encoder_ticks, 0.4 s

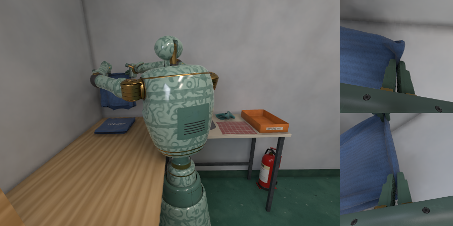R joints 117 -9 -110 52 57 -35 -168, 714 148 1270, 88 43 -22, 31 -16 94, 6. L joints 104 33 -80 54 -142 47 105, 803 326 1266, 95 5 -31, 32 -17 93, 5. Torso joints 344. Base. Camera -770 397 1357, 87 -38 -31, -41 -91 -4
3383,1949,800,2636,2699,1647,135,6,3226,2424,1136,2664,429,2585,3239,5,344,0,0,2048

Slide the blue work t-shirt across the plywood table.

3312,1914,720,2472,2518,1812,144,4,3166,2267,1209,2391,457,2353,3262,0,344,0,0,2048
